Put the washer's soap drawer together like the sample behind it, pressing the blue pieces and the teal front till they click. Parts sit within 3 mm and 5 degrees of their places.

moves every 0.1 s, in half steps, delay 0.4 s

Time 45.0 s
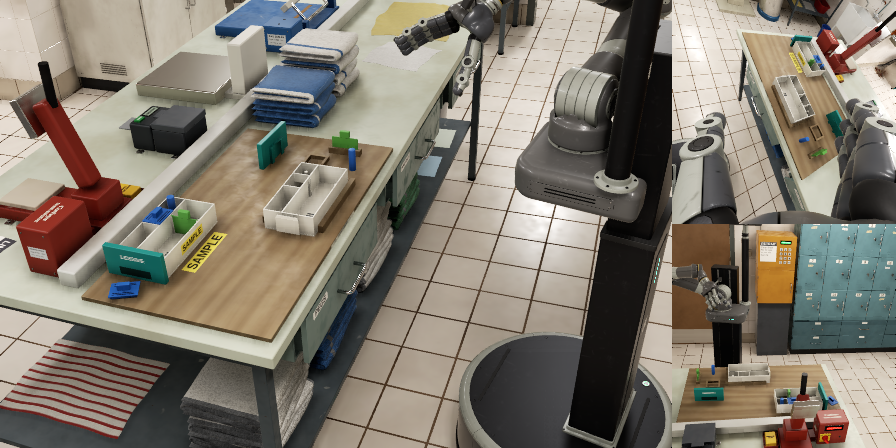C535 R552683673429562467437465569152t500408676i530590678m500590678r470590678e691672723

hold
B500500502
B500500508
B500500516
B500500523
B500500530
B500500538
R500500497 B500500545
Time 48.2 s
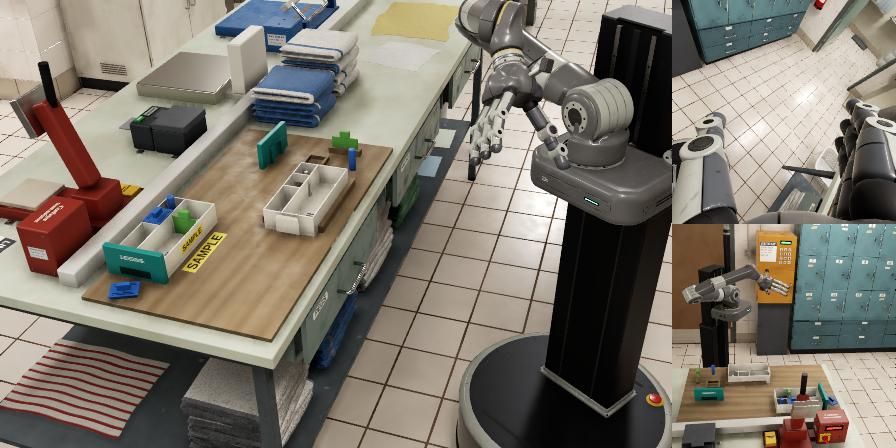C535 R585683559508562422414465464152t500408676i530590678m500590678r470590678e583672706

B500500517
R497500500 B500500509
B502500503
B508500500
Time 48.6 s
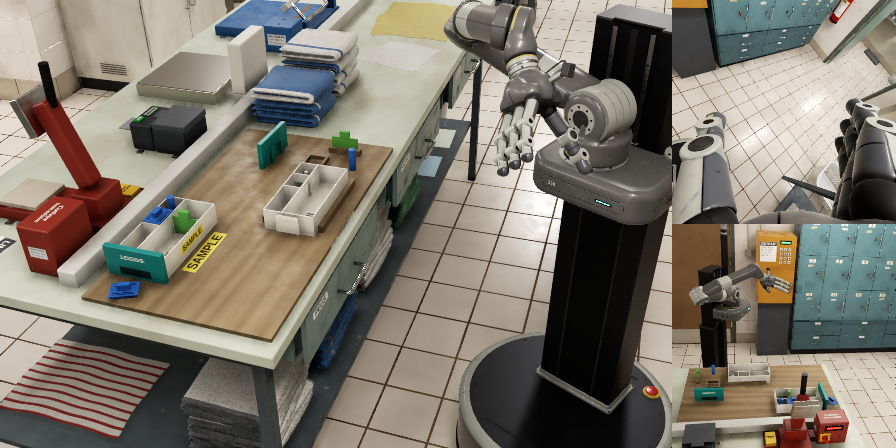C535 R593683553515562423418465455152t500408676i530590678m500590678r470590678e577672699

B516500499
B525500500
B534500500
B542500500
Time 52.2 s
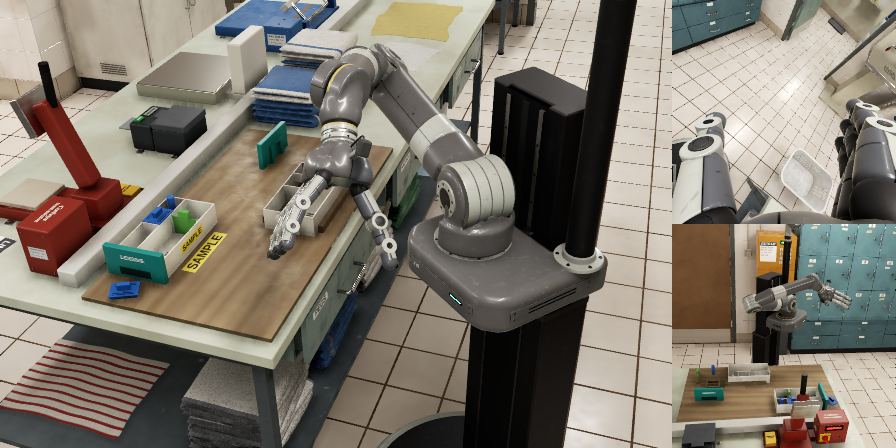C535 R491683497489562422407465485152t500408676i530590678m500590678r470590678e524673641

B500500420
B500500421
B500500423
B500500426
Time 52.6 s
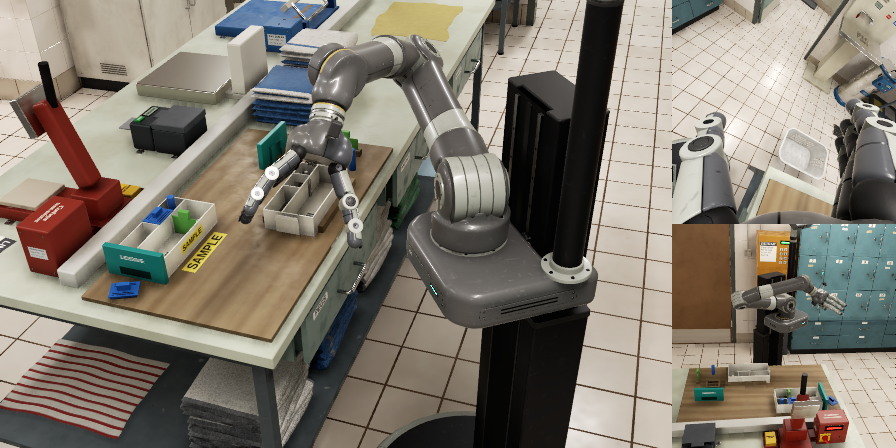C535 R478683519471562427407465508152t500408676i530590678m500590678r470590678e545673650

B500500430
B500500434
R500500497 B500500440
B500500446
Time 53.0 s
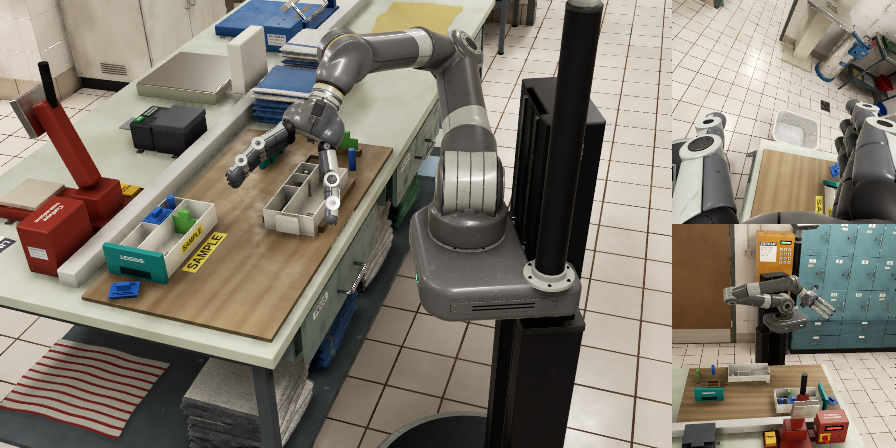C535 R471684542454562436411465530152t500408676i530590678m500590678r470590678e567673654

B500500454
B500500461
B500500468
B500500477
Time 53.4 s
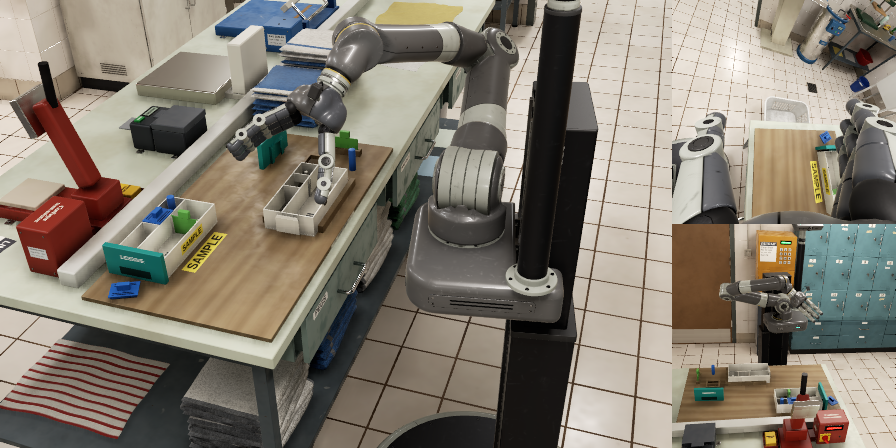C535 R470683561443562446418465546152t500408676i530590678m500590678r470590678e585673653

B500500486
R500500497 B500500494
hold
hold
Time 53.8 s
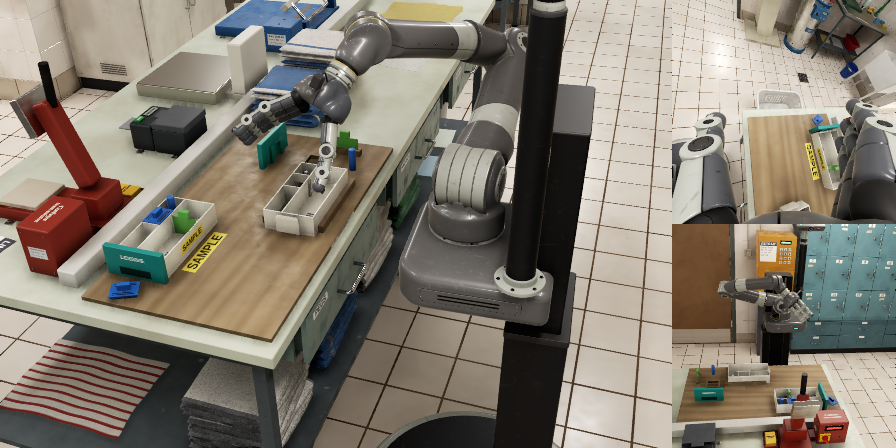C535 R470683572438562452423465554152t500408676i530590678m500590678r470590678e594673651

hold
hold
Ri500505498r500505498
Ri500516492r500516492
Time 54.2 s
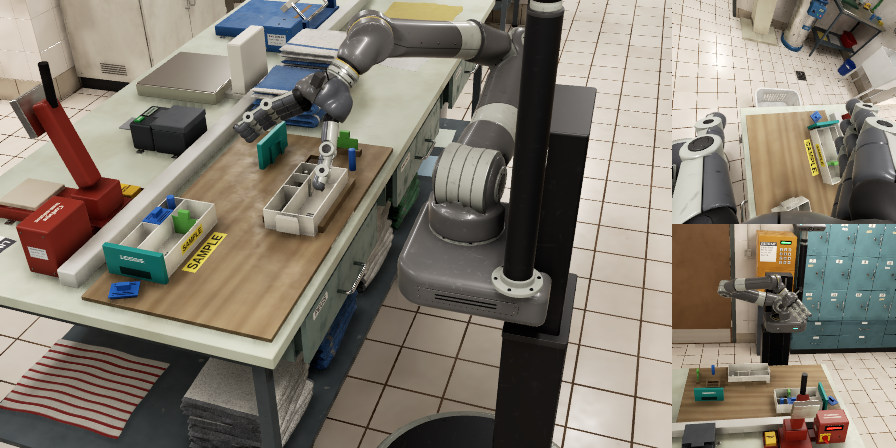C535 R471684573438562453424465555152t500408676i530590678m500590678r470590678e595672651

Ri500522488r500522488
Ri500522486r500522486
Ri500516489r500516489
Ri500512491r500512491
Ri500508494r500508494
Ri500505496r500505496
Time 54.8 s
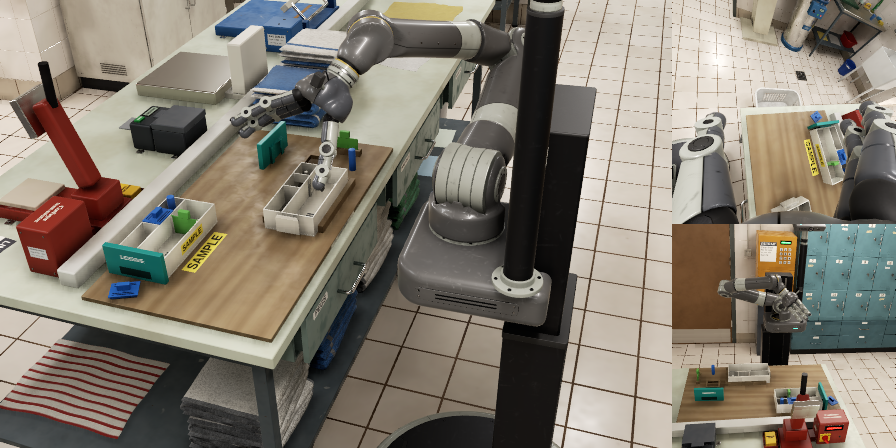C535 R471684573438562453424465555152t500407676i530611667m500590678r470611667e595672651

R499500502t500503500m500497500
R486508501505498497500t500512500m500489500
R467520502512496494500m500489500
R445534501519496490500t500510499m500490499
R431542503526494487500t500508499m500490499
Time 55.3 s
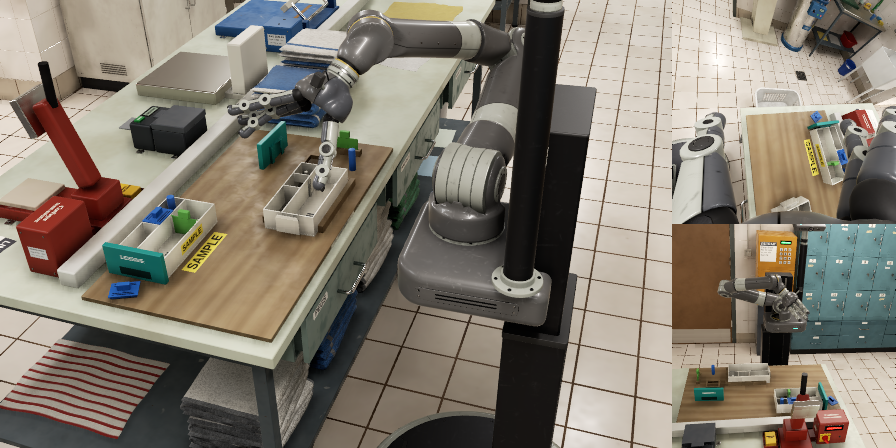C535 R470684573438562453424465555152t500407676i530625657m500590678r470625657e595672651

R424546505530494486500t500507500m500489500
R421550505530494486500t500507500m500488500
R419550504530492486500t500507500m500488500e386422469
R418550506531492484500t500507500m500488500e381430460
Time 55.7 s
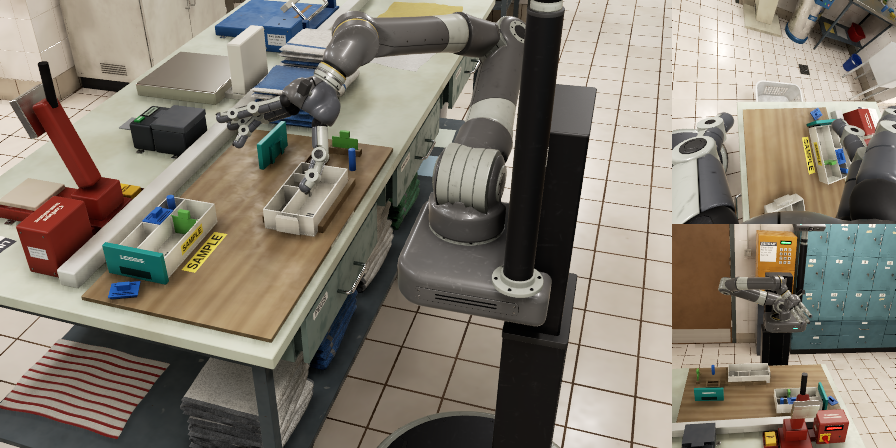C535 R462689573443571458420465548132t500421676i530624657m500576678r470624657e582658650

R417550504533494485500t500508500m500488500e381434450
R418550503531494487500t500508499m500488500
R423546502530494488500t500509500m500488500e392448433
R429544504527494489500t500509500m500488500e404448422
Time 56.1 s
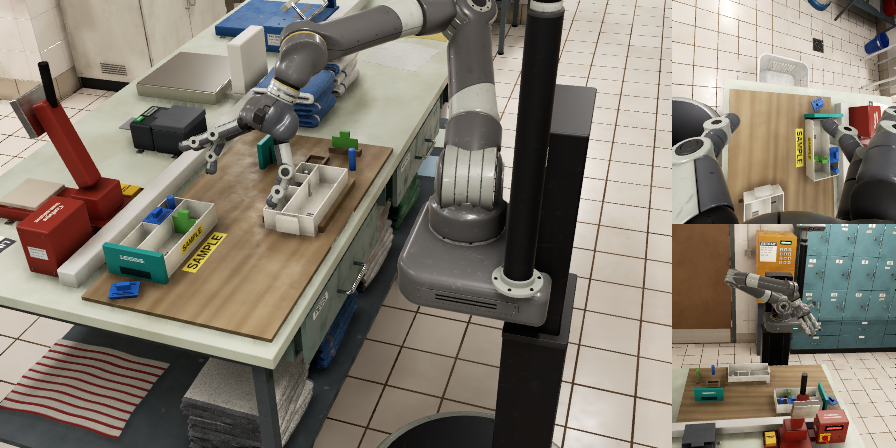C535 R444701575455585471413466535109t500429676i530624657m500561678r470624657e556641644

R432542504527494489500t500510500m500488500
R432540504527494489500t500510500m500489500
R432542504526494490500t500510500m500495500
R431544503526494490500t500511500m500496500
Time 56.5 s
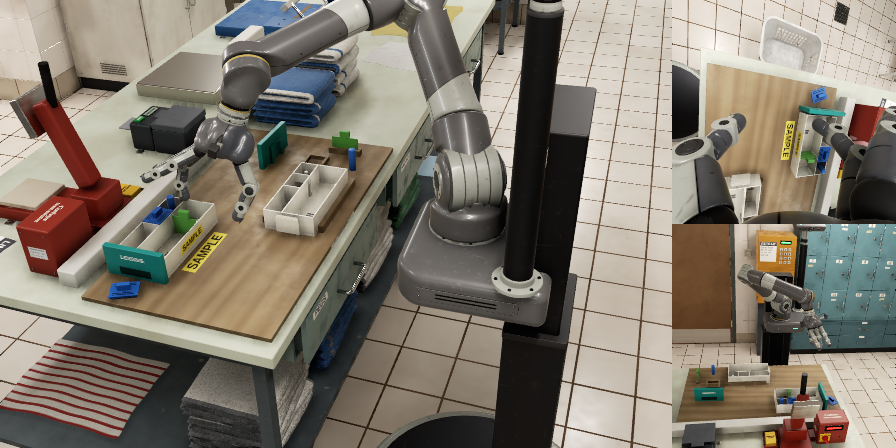C535 R427712576467594489407470523085t500438676i530624657m500546678r470624657e532630630

R432544501526494487500t500512500e403528445
R430546500526494487500t500512500e403538442
R428550503529492487500t500501500m500497500e405544433
R425550503530492488500t500508498i500498502m500485496r500498502e405552423
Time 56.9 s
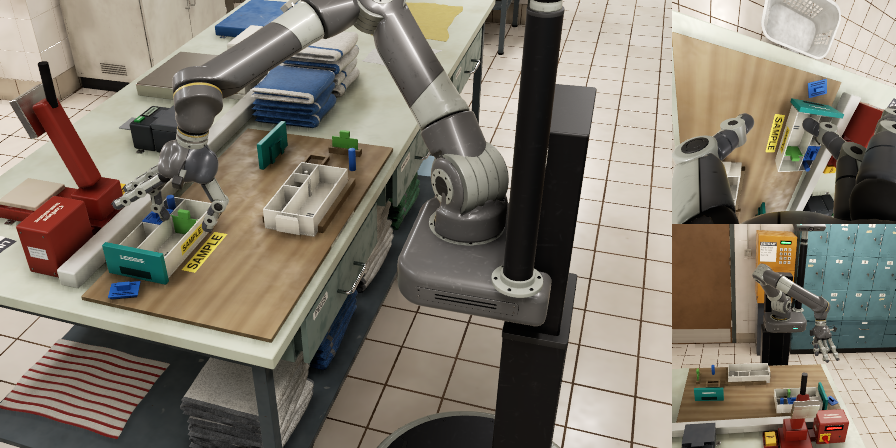C535 R412722578477597506404476512063t500449676i530624657m500536678r470624657e510630617

R421552503531492487500t500502500i500500499m500499500r500500499e406564413
R422554501530492486500t500510498i500499501m500492498r500499501e411572410
R429550502527492489500t500503501i500503497m500508502r500503497e424574413
R445544501525494492500
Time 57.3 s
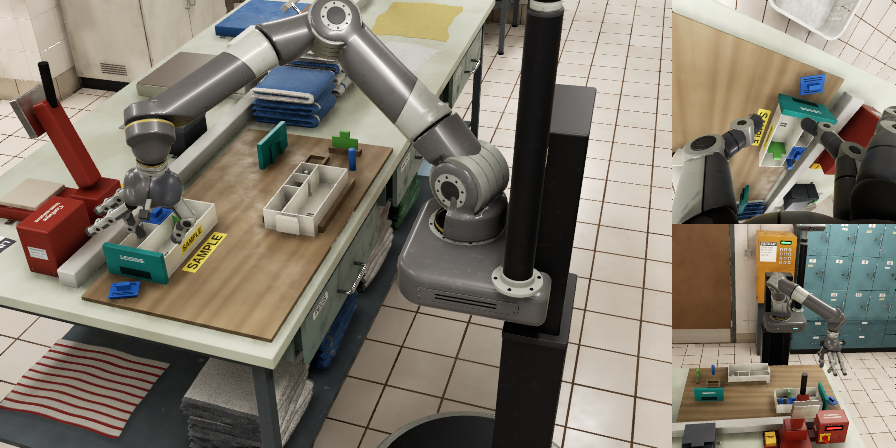C535 R397732579487596524401486503050t500458676i530624657m500532678r470624657e488640603

R460540501519494492500t500499501i500503497r500503497
R473536501514496496500i500503497r500503497
R486534501
R494526501502498501500
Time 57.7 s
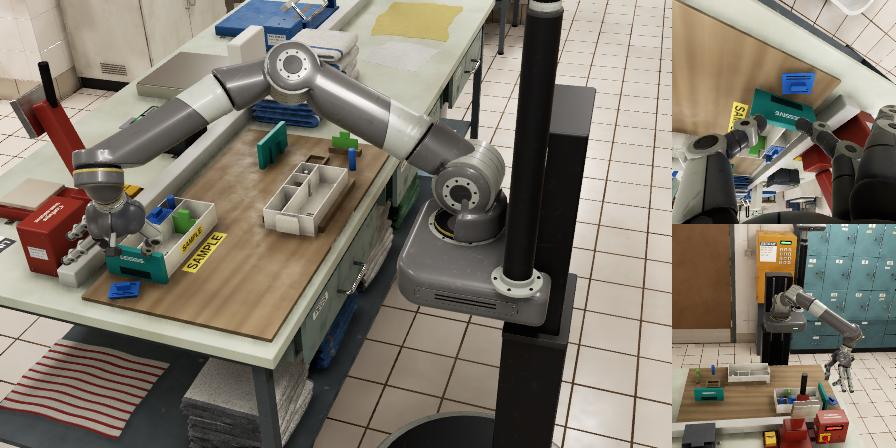C535 R381743580495590543400497496040t500465675i530622659m500529677r470622659e472656584

R497514500
R500508500
hold
hold
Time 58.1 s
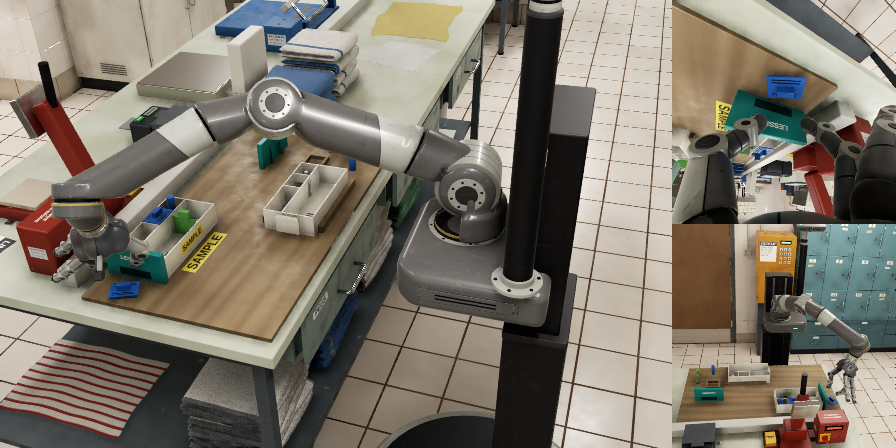C535 R375750581497587550400500494045t500465676i530622659m500533678r470622659e467664578

hold
R500512500
R500528500
R502538501
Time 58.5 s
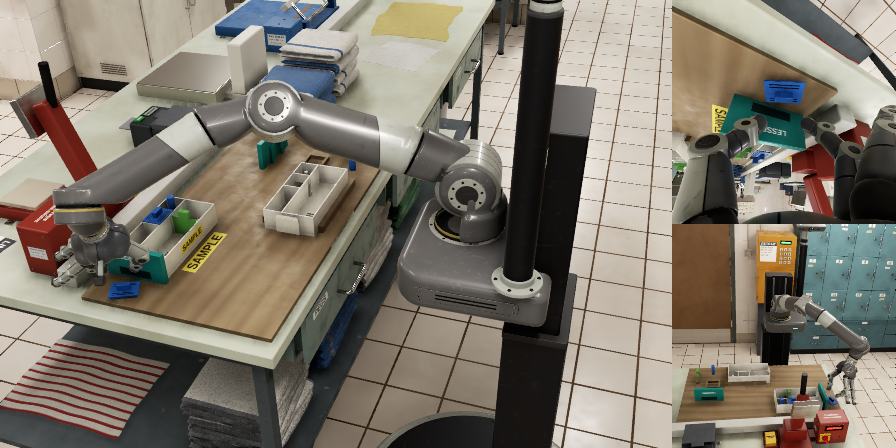C535 R375751580497587550400500493045t500465676i530622659m500533678r470622659e467664578

R502538501
R503532500
R501522498
R498512499
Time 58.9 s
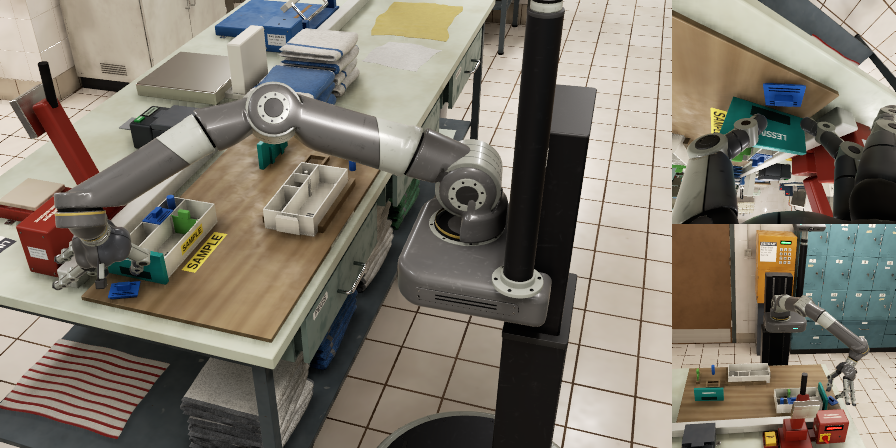C535 R375756581497587550400500493045t500465676i530622659m500533678r470622659e466667578

R500506500
hold
hold
hold
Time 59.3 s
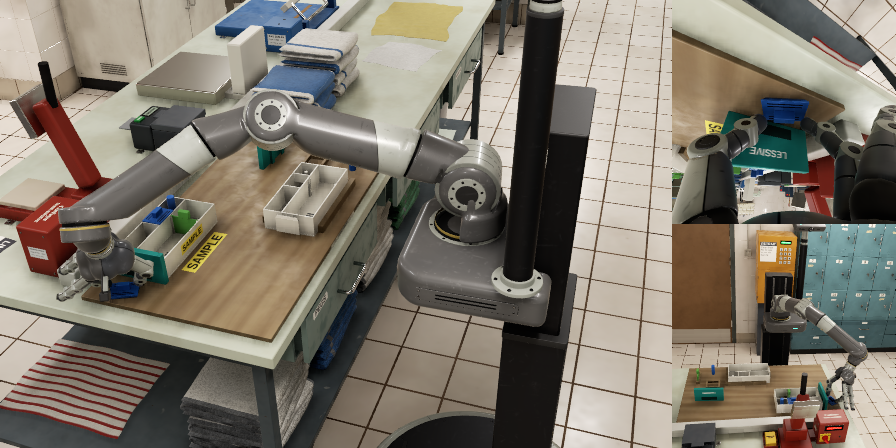C535 R376762580497587550400500493045t500465676i530622659m500533678r470622659e466669578

R500500500t500509500i500503497m500491500r500503497
R500502500t500503499i500502498m500496499r500502498
Rt500511497i500500499m500484495r500500499
R500504500t500521493i500497502m500470488r500497502
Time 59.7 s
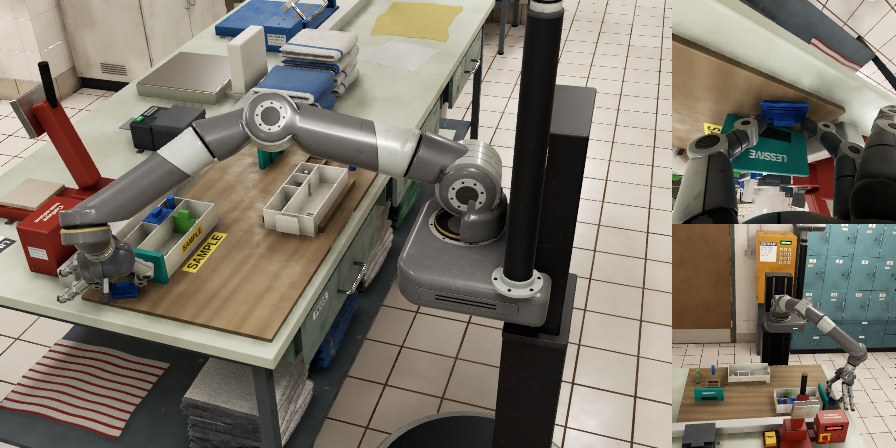C535 R376762581496587550400500493045t500465676i530622659m500533678r470622659e466669578

Rt500527490i500495504m500462483r500495504
Ri500495504m500468485r500495504
Rt500527490i500496503m500468486r500496503
Ri500497502r500497502
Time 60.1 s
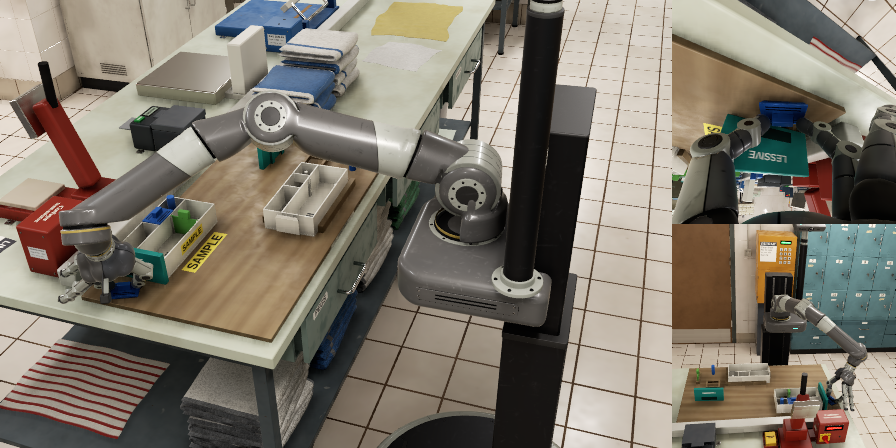C535 R376763581496587550400500493028t500471675i530617663m500522675r470617663e465669578

Ri500497502r500497502
R502498501e497504507
R502482501
R500458503500500500500t500522492i500501500m500476491r500501500
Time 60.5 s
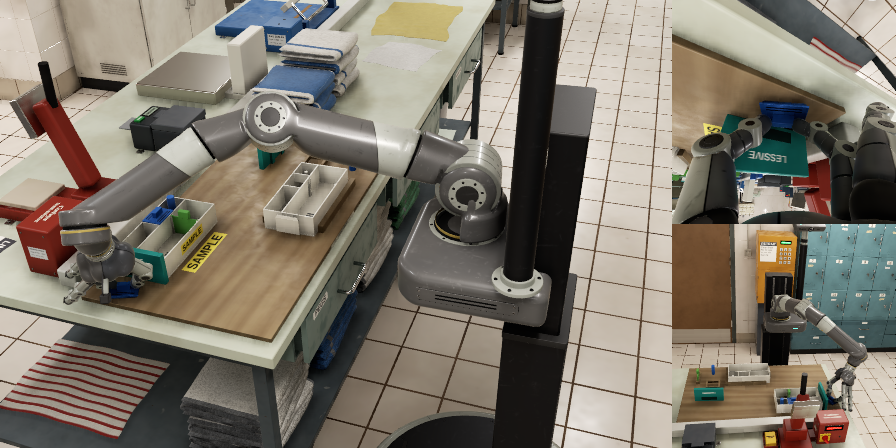C535 R376762580497587550400500493027t500471675i530610669m500521675r470610669e465670578

R500430500t500517495i500499500m500484496r500499500
R500412500t500513496m500490498
R508410506i500497501r500497501
R516420515t500514495i500495503m500486495r500495503
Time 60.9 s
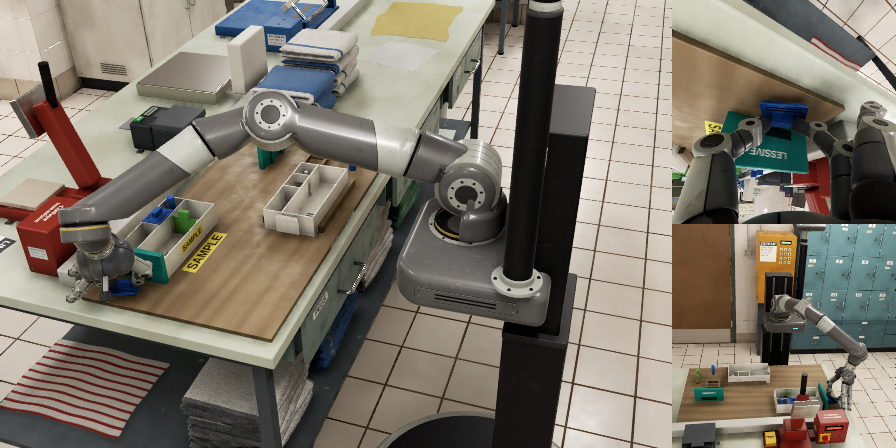C535 R376758581497587550400500493026t500471676i530607671m500520675r470607671e466667579

R530450530500492500500t500512496i500494503m500487496r500494503e533448542
R545480547500482500500
R560498562500476497500t500514495m500485495
R571502568498474499500t500516494i500498501m500481493r500498501
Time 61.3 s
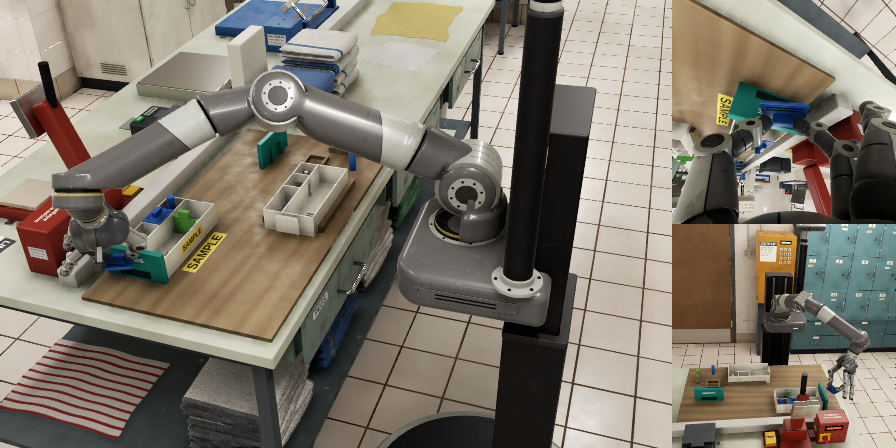C535 R377739582496587550400500493028t500471676i530603673m500522676r470603673e471656579

R575504569500476500500t500519493i500497501m500478491r500497501e578442582
R576502572500476500500t500521492m500474489e580450576
R576504572498474499500t500524490m500471487e584454565
R574504573498474499500t500527489i500499500m500468485r500499500e587456558
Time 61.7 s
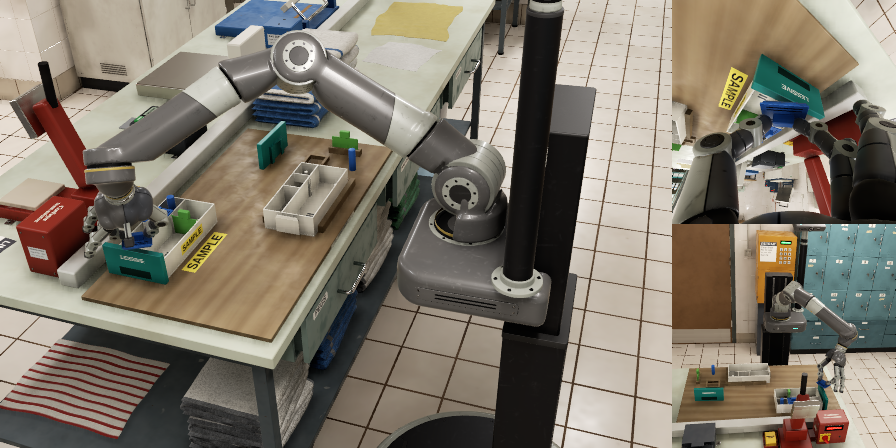C535 R389737594488587548403500476027t500471676i530598675m500522676r470598675e484642596

R574504573498476499500e588462551
R574504573498476499500m500469486e590466545
R576504575498476499500e592468539
R576502575500476500500e594472533
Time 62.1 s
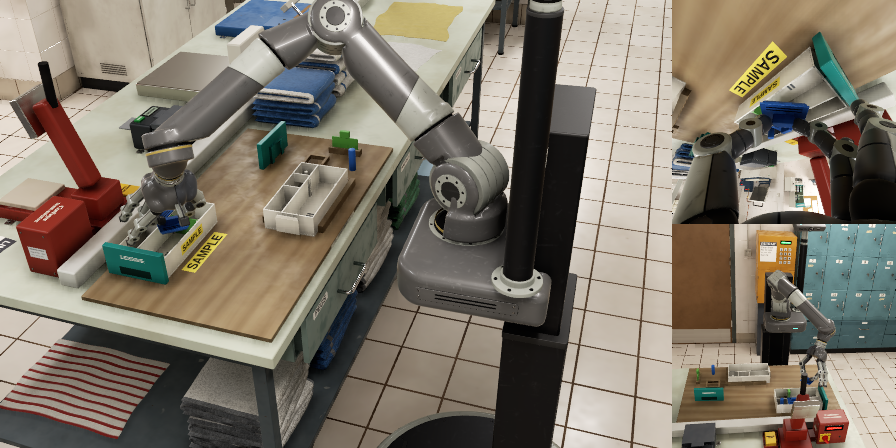C535 R406738610478586545410499457027t500471676i530595676m500521675r470595676e503631611

R574504573500474500500
R572504574498474499500
R572504574498476499500
R574506573500476500500e593494522
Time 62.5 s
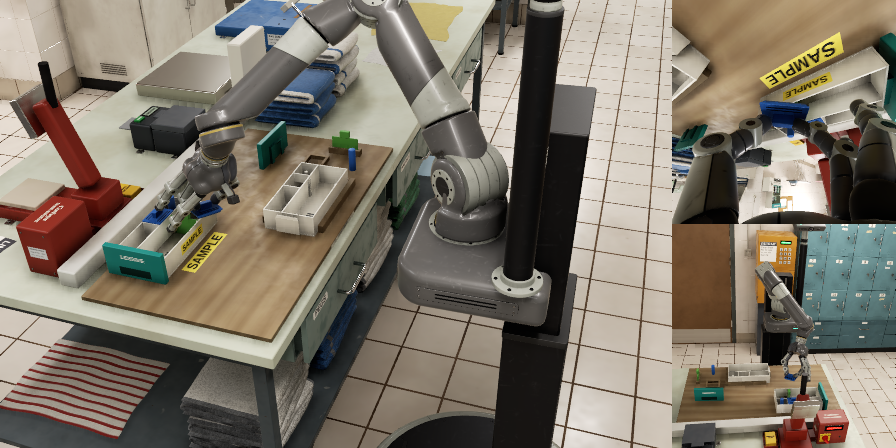C535 R423739626469587540420499440026t500471676i530595676m500521675r470595676e523624619

R574504573500474500500
R575504576500474500500
R573504575500474500500
R573504572500476500500e600532532
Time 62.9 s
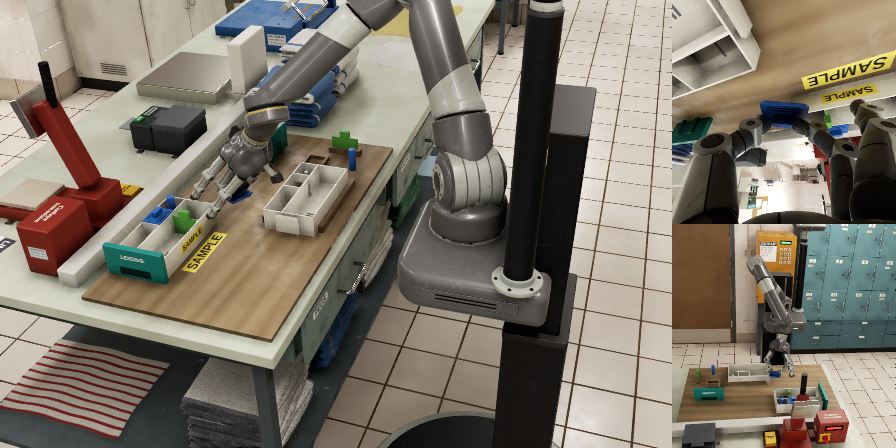C535 R439740642462587533433499425026t500471676i530595676m500521675r470595676e544621623

R571504571499476502500e605546539
R565506569499478502500e599554537
R553508556500480500500
R538512539500484500500
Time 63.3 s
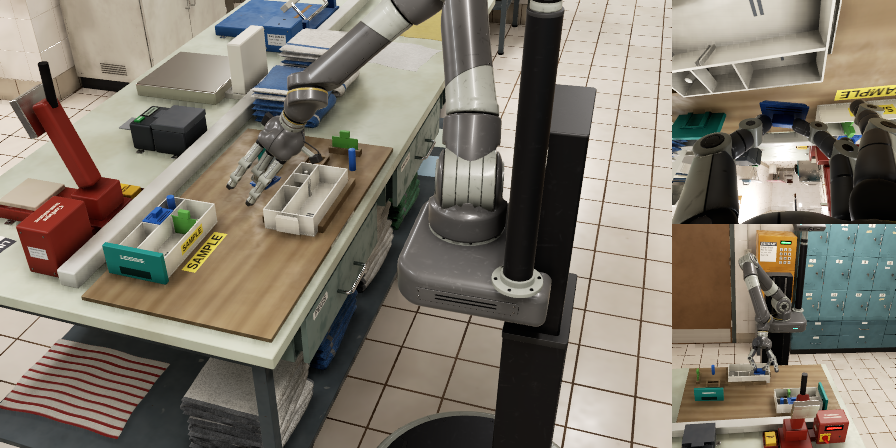C535 R455741658456587524450499414026t500471676i530595676m500521675r470595676e566624628

R524520525501490498500
R512526510
R505520504
R502508501t500522491i500498501m500476491r500498501
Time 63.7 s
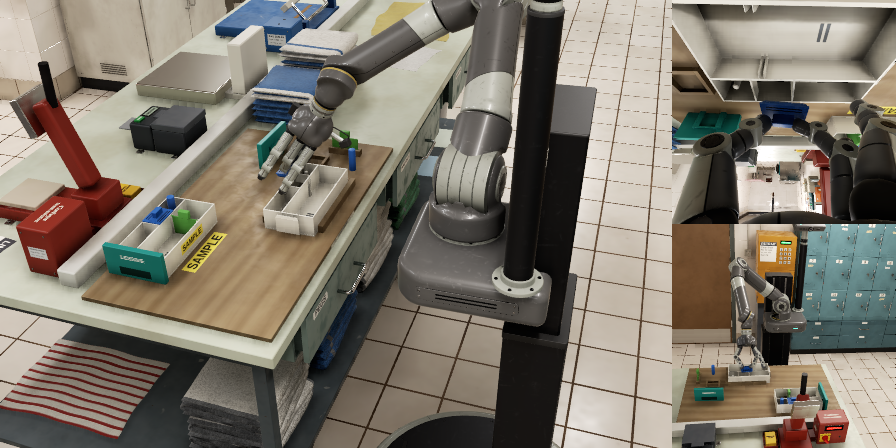C535 R467742670452586517464498407026t500471676i530595676m500521675r470595676e584635635

R502502501t500517494i500495502m500485496r500495502
Rt500513495i500497502m500490498r500497502
Rt500513496i500499500r500499500
Ri500502499m500488497r500502499
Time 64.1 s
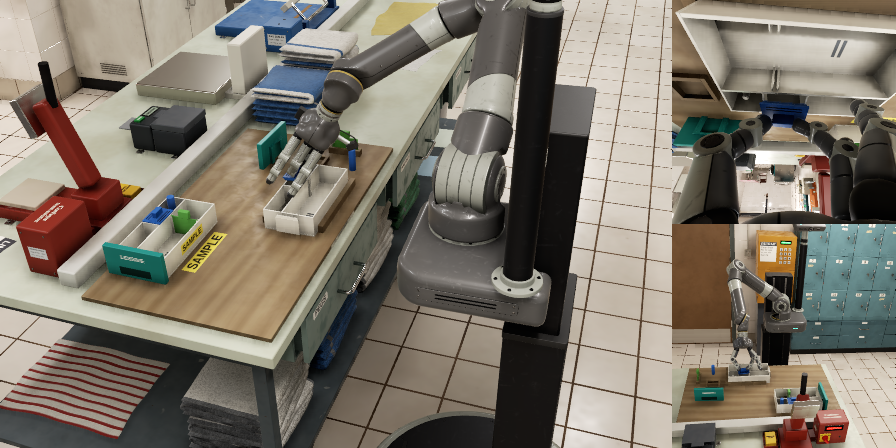C535 R469746672453587516465499406026t500471676i530594676m500521675r470594676e584638637

Rt500512496i500508496r500508496
Ri500516492m500487496r500516492
Ri500515492r500515492
Ri500515491r500515491
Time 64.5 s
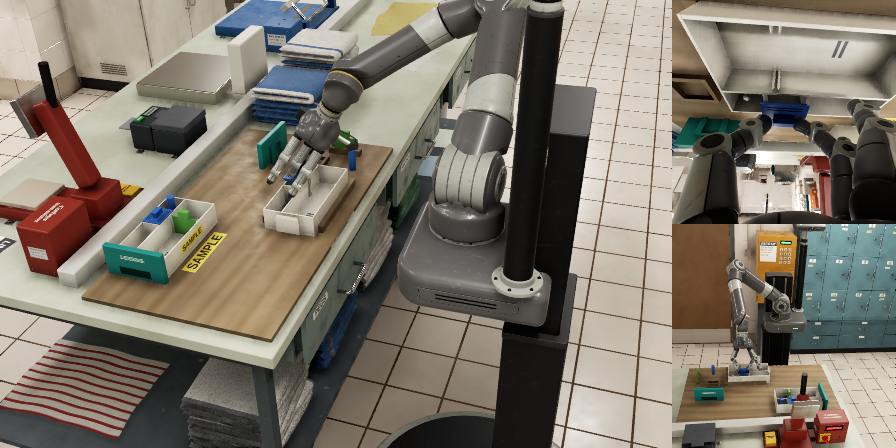C535 R469747672453587516465499406028t500471676i530592677m500523677r470592677e584637637

Ri500514490r500514490
Ri500514490r500514490
Ri500510492r500510492
Ri500507494r500507494
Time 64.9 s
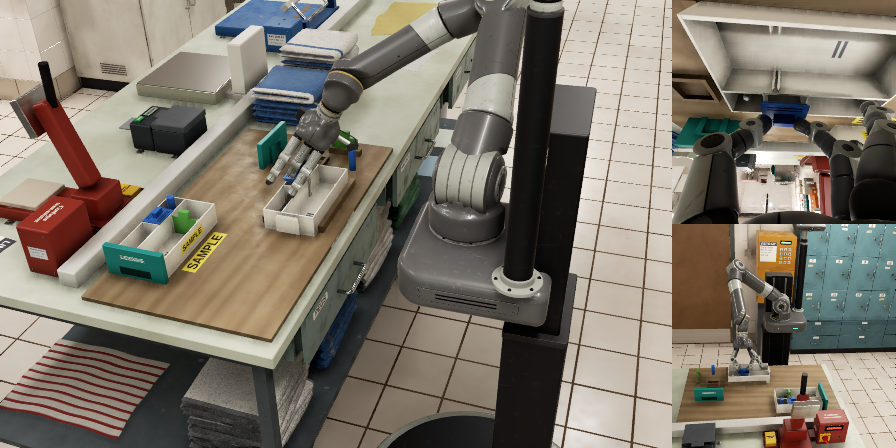C535 R469747672453587516465499406028t500472676i530609668m500523677r470609668e584637637

Ri500505496r500505496
hold
hold
R500504497503502500500
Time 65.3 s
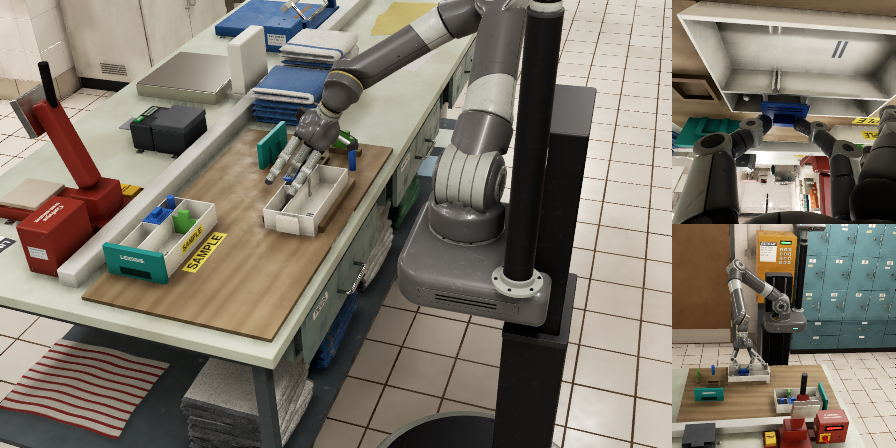C535 R469747672453587516465499406028t500472676i530623658m500523677r470623658e584637637

R498506496506504499500
R498508496
R501510498
R502510501502500501500
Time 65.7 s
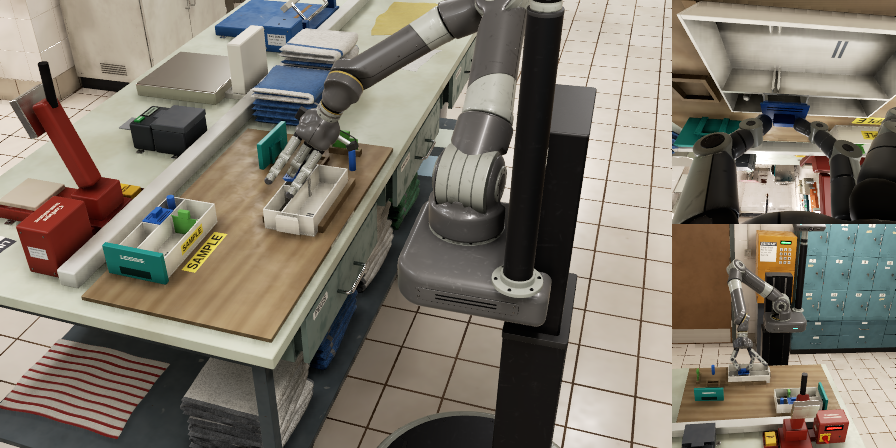C535 R469747672453587517464500407028t500472676i530627655m500523677r470627655e583636636

R500510500
R500514497
R501518498
R500518500
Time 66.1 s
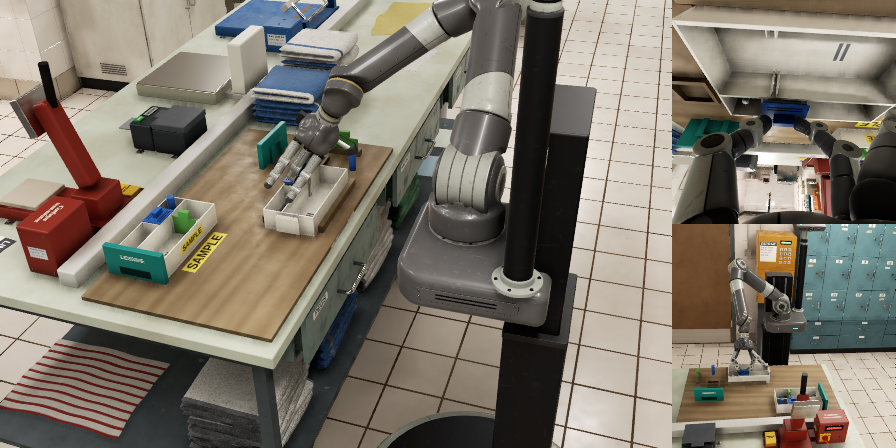C535 R469749672453586520463501407028t500472676i530627655m500523677r470627655e581635635

R500524500
R502524501
R502520501
R502512501
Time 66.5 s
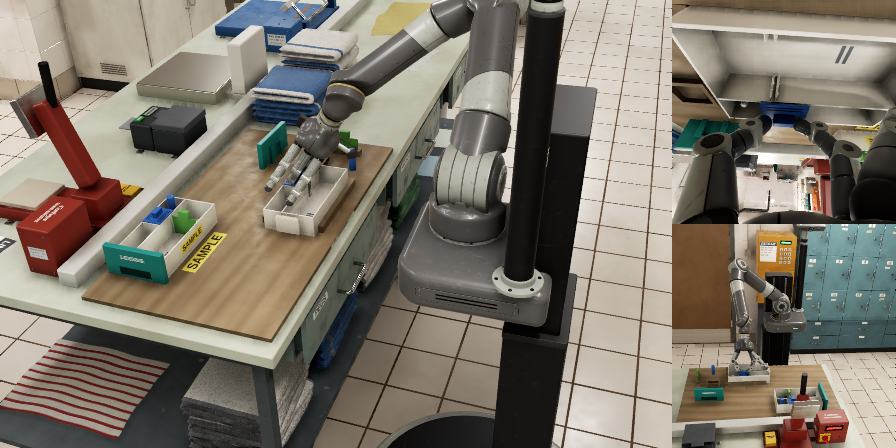C535 R469751671452585520464502407028t500471676i530627655m500522676r470627655e579634636

R502504501
R502496501
R502488501
R500488500
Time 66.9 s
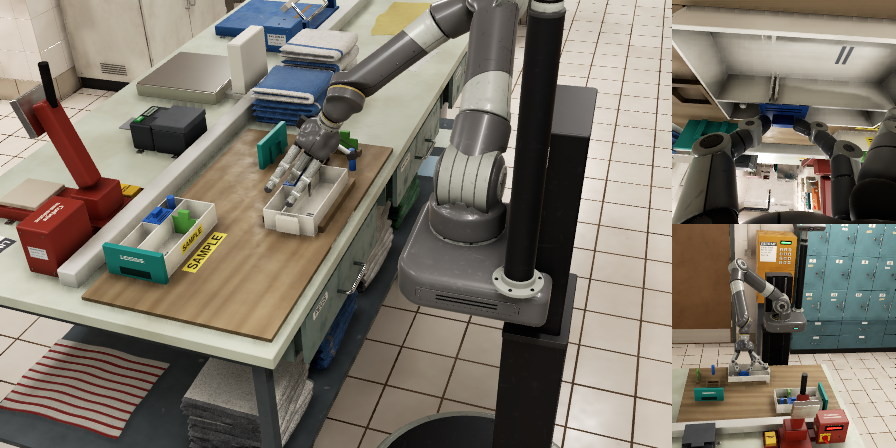C535 R469751671452585520464502407028t500470676i530627655m500522675r470627655e579634636

hold
hold
hold
R500502500t500509497m500490497
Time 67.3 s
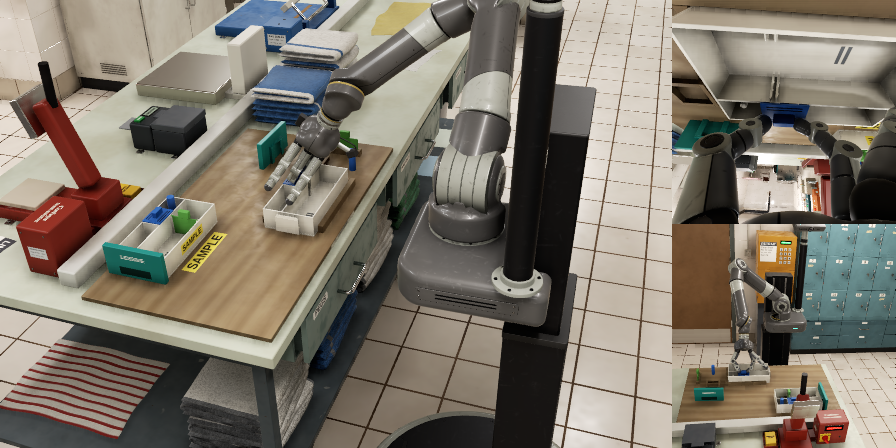C535 R469750672453586520464502407028t500471676i530627655m500523677r470627655e580634635

R500506500t500503499m500496499
Rt500499500m500501500
R500498500t500498500m500502500
R501478498t500496500m500503500
R503462503498502499500t500496500m500504500e523498490
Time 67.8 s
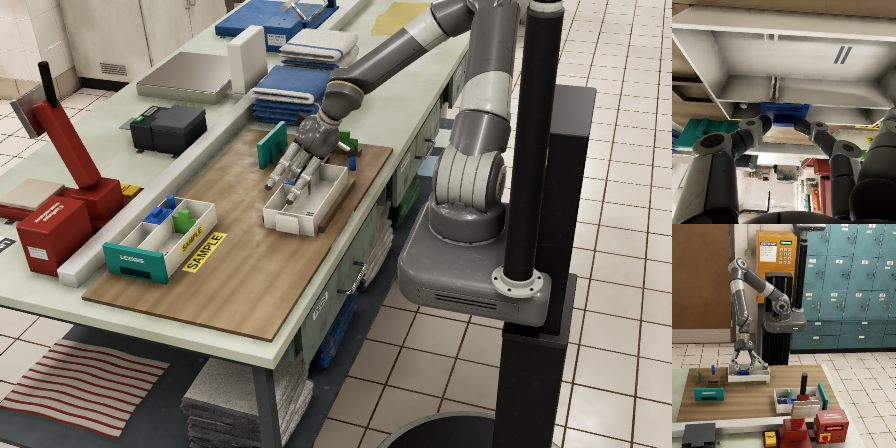C535 R469750672453586520464502407028t500471676i530627655m500523677r470627655e580634636

R510460513493510502500m500505500e529504493
R513466526488520506500t500498500i500499501m500505501r500499501e525504495
R513478526482532506500e515502497
R511492522478542508500i500499501r500499501
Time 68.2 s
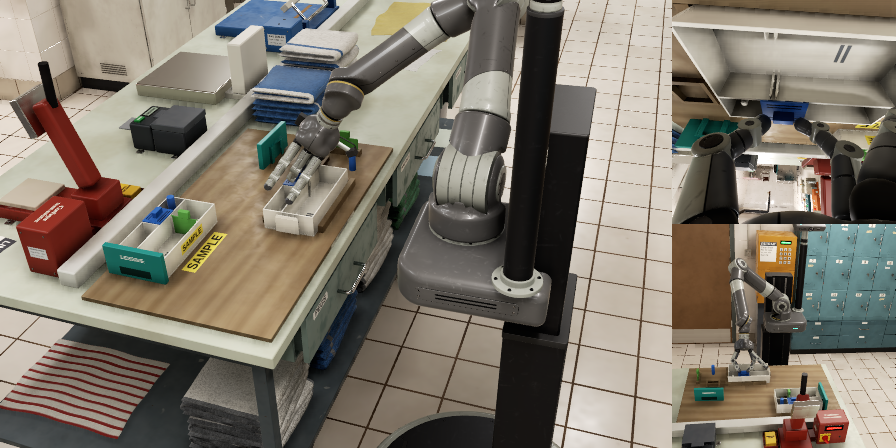C535 R469747672453586520463502407034t500469676i530626655m500525677r470627655e582634634

R513498526475544508500i500499501m500502500r500499501
R516498531474544510500m500501500
R519498536474546510500
R519498534475546508500
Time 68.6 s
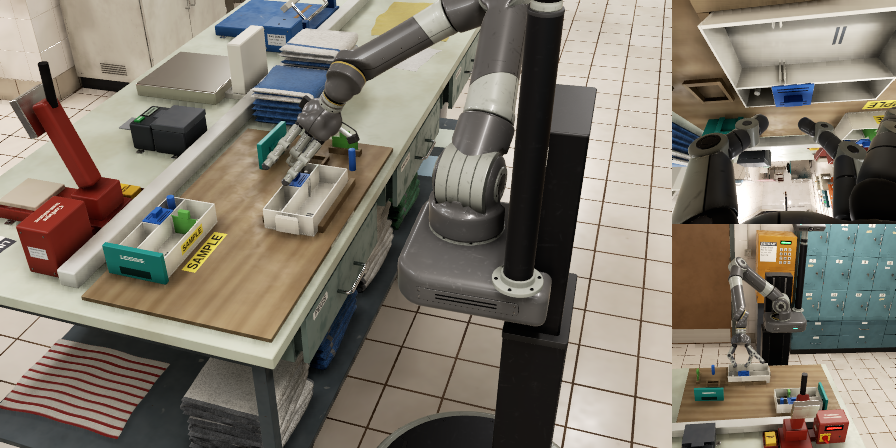C535 R472741676454586520446490416041t500466676i530626656m500531678r470626656e586634633

R518496532477546510500
R519498534477546510500
R519498536475544508500e506508505
R518498535475544508500e508510506
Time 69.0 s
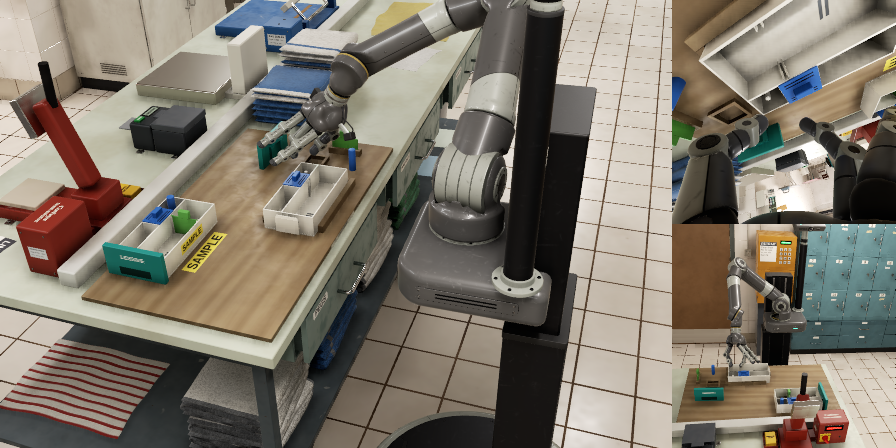C535 R476740683454587519422471444042t500466676i530625657m500532678r470625657e587635633

R519498534475546508500
R518498532475546508500
R518498532477544510500
R519498534477544510500
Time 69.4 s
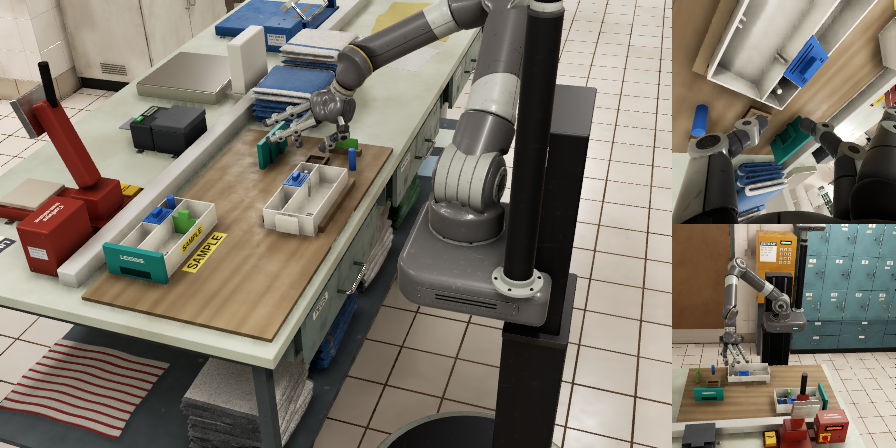C535 R480740691455587518411458481042t500466676i530625657m500532678r470625657e588636634

R521496535474546510500
R516496534474546510500
R518498535475546508500
R519498534477544510500e501508506
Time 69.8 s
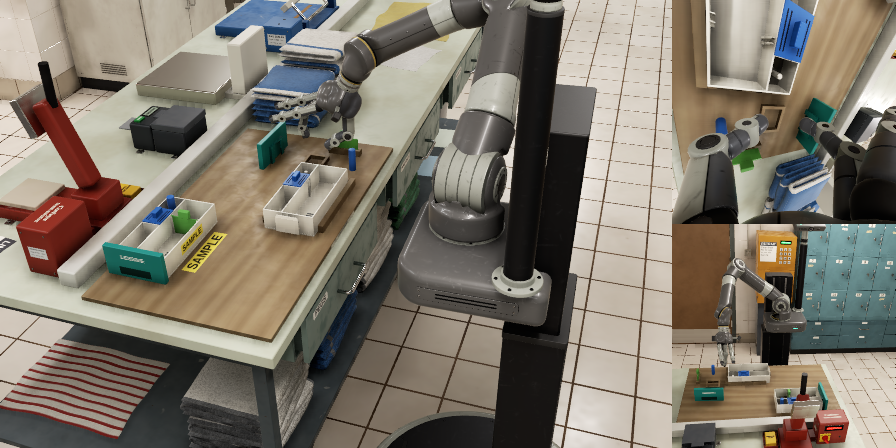C535 R484740699455587518415452521042t500466676i530625657m500532678r470625657e588637635

R519498534477544510500e501508506
R519498534475546508500e495506506
R516496534475546508500
R516498534477544510500
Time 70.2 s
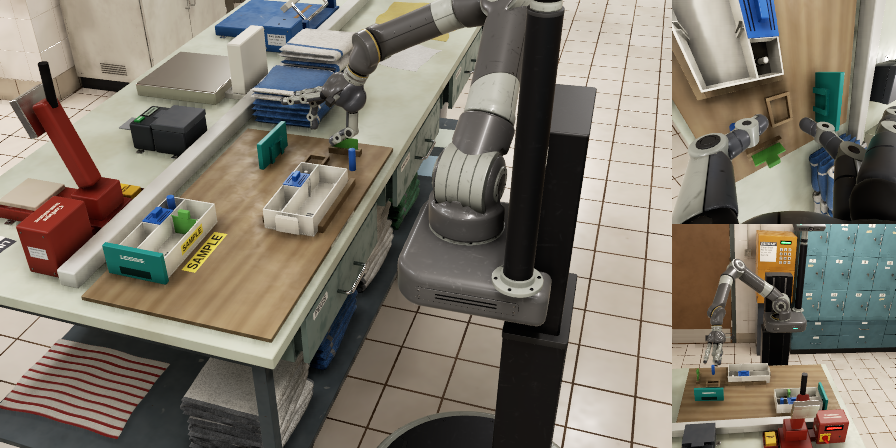C535 R488739706455588516433454559042t500466676i530625657m500532678r470625657e587638636

R519498534477544510500
R521498535477546510500
R519496534475546508500
R518496532475544508500
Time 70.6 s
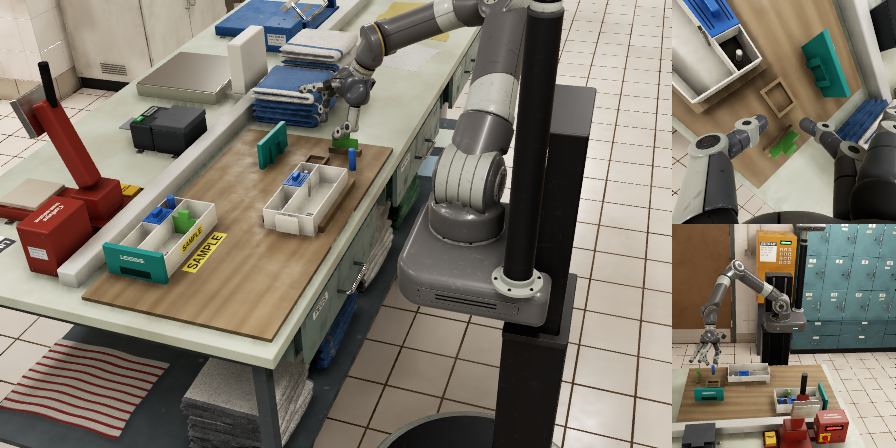C535 R492738714454587516462465586042t500466676i530625657m500532678r470625657e586639637

R518498532477546510500
R517500529477546510500e497508507
R513502526478540508500
R512508520481534508500
